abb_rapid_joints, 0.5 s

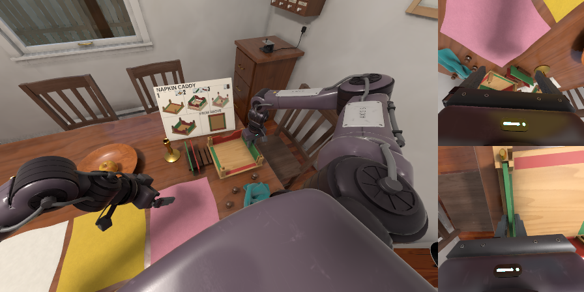R joints 93 71 -120 88 -62 2 120, 437 -456 49, -1 0 -100, 23 97 0, 15. L joints 74 44 -78 127 -72 -15 99, 388 29 184, 17 -39 -91, 92 39 0, 110. Torso joints 721. Base. Head -33 52. Camera 118 -43 674, 51 -33 -79, -54 -84 0
T_ROB_R: MoveAbsJ [92.6,70.9,-120.1,87.7,-62.5,2.0,120.2], vmax, fine, tool0;
T_ROB_R: g_MoveTo 15.2;
T_ROB_L: MoveAbsJ [73.7,44.3,-78.5,126.6,-72.0,-14.8,99.3], vmax, fine, tool0;
T_ROB_L: g_MoveTo 110.0;
Set_torso [720.7];
Set_base [0.0,0.0,0.0];
Set_head [-33.0,52.0];

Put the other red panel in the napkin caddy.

T_ROB_R: MoveAbsJ [98.4,73.2,-115.8,92.4,-72.1,1.7,122.2], vmax, fine, tool0;
T_ROB_L: MoveAbsJ [73.6,44.3,-78.4,126.6,-71.9,-14.8,99.3], vmax, fine, tool0;
